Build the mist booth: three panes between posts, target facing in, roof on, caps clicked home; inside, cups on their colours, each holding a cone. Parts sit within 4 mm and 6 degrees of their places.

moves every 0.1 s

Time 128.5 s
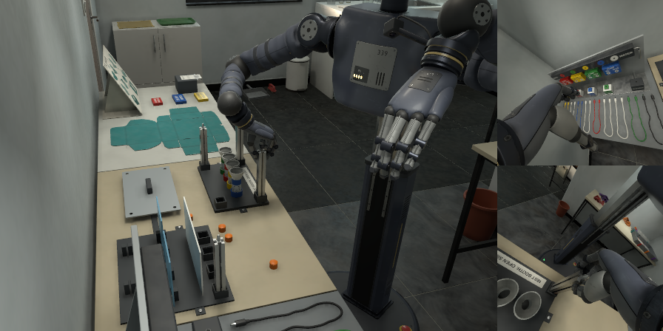C529 R512665566502600500595498530018t515532624i524565625m506564625r490542556l478541551e493613632 L559580402500600500571500571096t515512623i521394624m504394625r487393622l472396602e649564434

R500516500
R500517500
R500515501
R500510501
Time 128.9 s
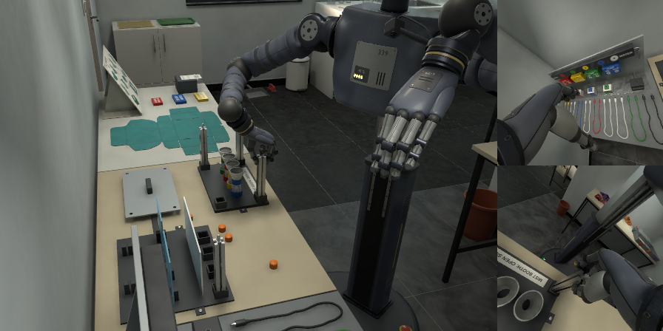C529 R512670566502600500595499530018t515532624i524564625m506564624r490542556l478541551e494614632 L560580402500600500571500571096t515512623i521394624m504394625r487393622l472396602e649564434

Rt503525490i498488496m499489496r500501499
R499503500
R499499500
R500499500
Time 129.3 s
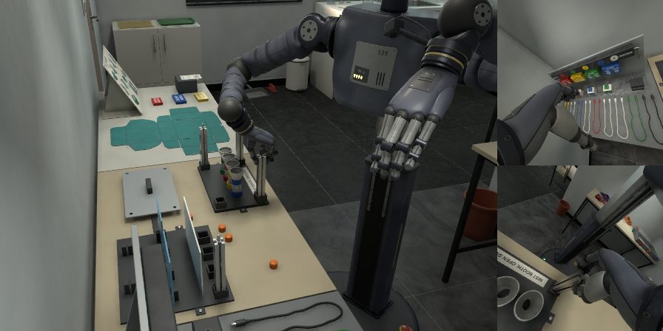C529 R512670566502600500595498530018t515532624i523565625m506564624r490543556l478541551e494615632 L559580402500600500571500571096t515512623i521394624m504394625r487393622l472396602e649564434

R500499500
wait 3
R500499500
hold
hold
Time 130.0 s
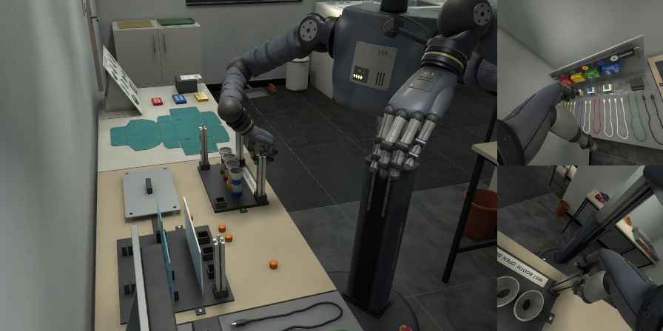C529 R512669566502600500595498530018t515532624i523565625m506564624r490543556l478541551e494614632 L559580402500600500571500571096t515512623i521394624m504394625r487393622l472396602e649564434

hold
R500499501
hold
Rt502519493i499491497m500491496
Rt501507498i500497499m500497499
Rt500499500i500501500m500501500
Rt500498500i500502500m500502500
Rt500497500i500503500m500503500
Ri500503500m500503500
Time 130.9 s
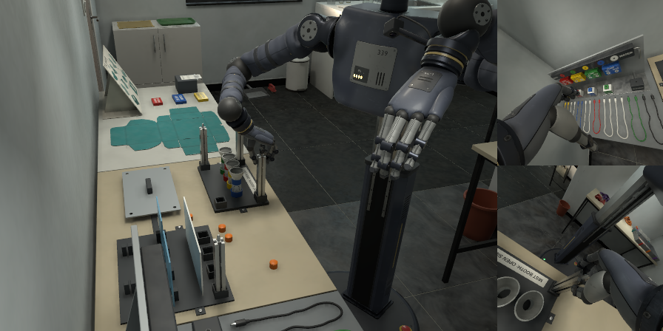C529 R512669566502600500595499530023t515529624i523567625m506567625r490543556l478541551e494614632 L559580402500600500571500571096t515512623i521394624m504394625r487393622l472396602e649564434

Ri500501500m500502500
Rt500497500r500500503l500499502
Rr500499504l501498505
Rr500498507l500499504
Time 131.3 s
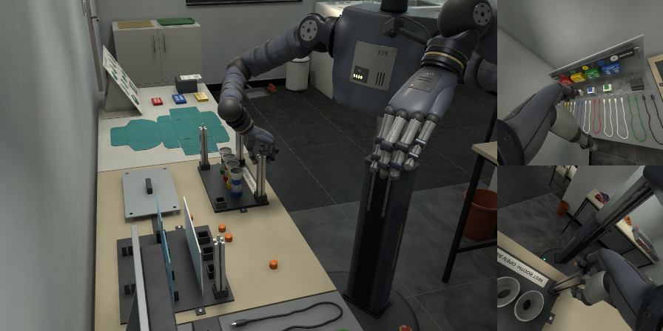C529 R512669566502600500595499530028t514526624i523568625m506569625r490542558l478540553e494614632 L559580402500600500571500571096t515512623i521394624m504394625r487393622l472396602e649564434

Ri500501501m500501501
Rr500501503l500500502
Rr500500502
R500499500t501496501i500503500m500503500r500500502
